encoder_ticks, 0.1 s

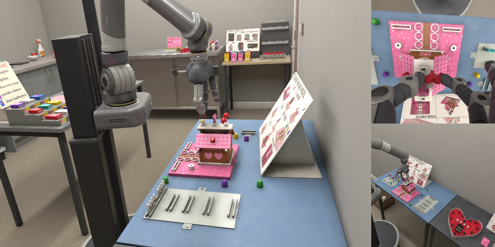R joints 47 2 18 124 -16 63 -123, 406 -187 207, 1 3 -100, 23 97 3, 24, tips 0 -26 175, 30 98 176, 0 22 177, -30 106 172. Torso joints 756. Base. Camera 410 -1261 546, -6 94 -34, 100 4 -9
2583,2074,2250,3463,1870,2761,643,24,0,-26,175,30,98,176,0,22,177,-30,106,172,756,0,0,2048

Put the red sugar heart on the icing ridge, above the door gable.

2591,2084,2238,3451,1858,2763,630,9,0,-15,172,30,98,175,0,5,172,-30,108,170,756,0,0,2048
